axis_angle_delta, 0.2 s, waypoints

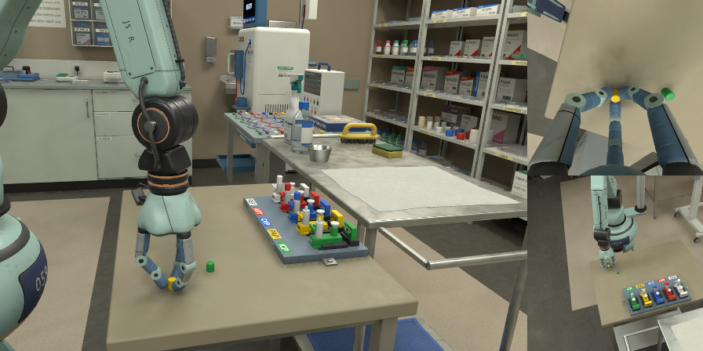R 296 -124 17, 1 0 -100, 100 0 1, 12, tips 0 -13 147, 12 7 147, -13 7 147. Base. Camera 262 -757 374, 26 92 -28, 96 -26 4

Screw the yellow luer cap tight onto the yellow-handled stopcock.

position: 0.0 0.0 0.0; gripper: 0.0; thumb: 0.0 0.4 -0.1; index: -0.5 -0.3 -0.1; middle: 0.4 -0.2 0.0
base: 0.0 0.0 0.0
